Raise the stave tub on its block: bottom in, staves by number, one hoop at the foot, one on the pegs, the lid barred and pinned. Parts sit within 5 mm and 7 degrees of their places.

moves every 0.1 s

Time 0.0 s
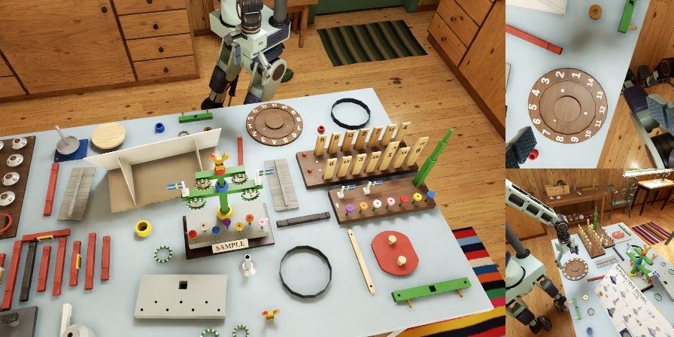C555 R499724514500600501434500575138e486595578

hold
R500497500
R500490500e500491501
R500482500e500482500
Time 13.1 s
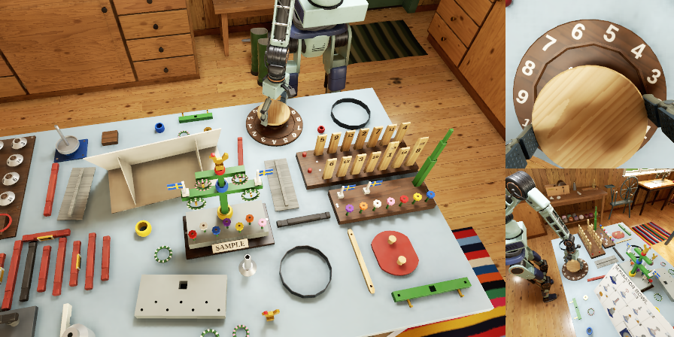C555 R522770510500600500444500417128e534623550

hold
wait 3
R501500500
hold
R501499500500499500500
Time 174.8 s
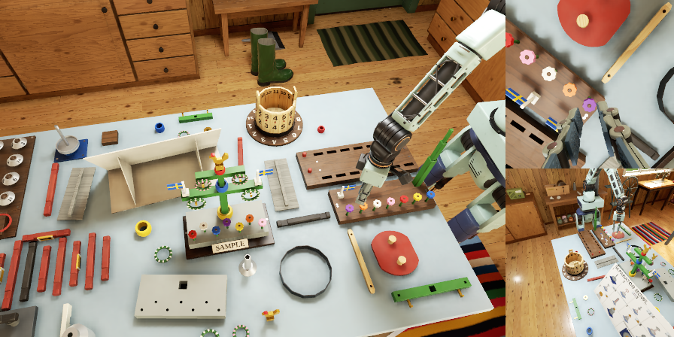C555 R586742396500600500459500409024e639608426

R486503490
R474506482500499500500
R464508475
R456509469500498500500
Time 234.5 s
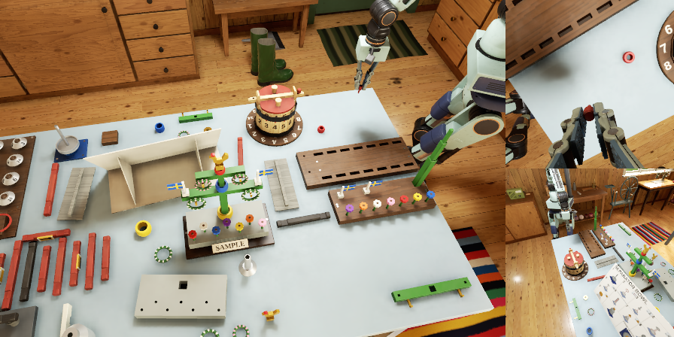C555 R601731509500600499400500507013e665603525

B503498492
R499501499501500500500 B512494483
B521487468
B529481455
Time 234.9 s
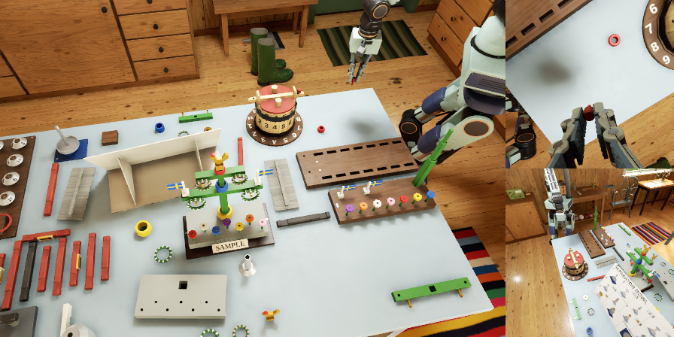C555 R595731523500600500401500514013e662603532

B535476444
B540472435
B543470429
B544470428
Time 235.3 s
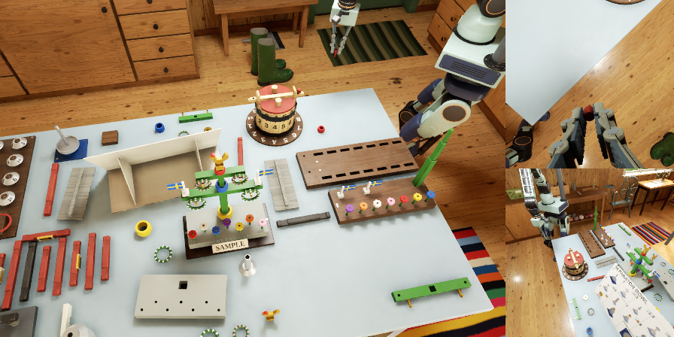C555 R585731568500600500406500533013e652603562

B543470429
B540472434
B535476441
B529481452
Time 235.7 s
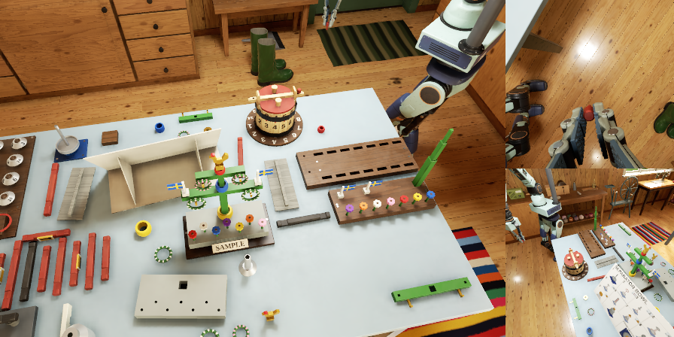C555 R583731612500600499414500551013e648603595

B521486465
B513492479
B505497494
B505499506
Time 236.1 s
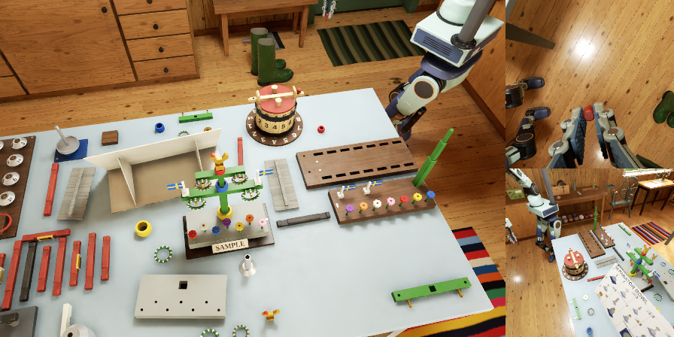C555 R584731624500600499417500555013e648603607

B512498516
B521496524
B529494533
B536493541
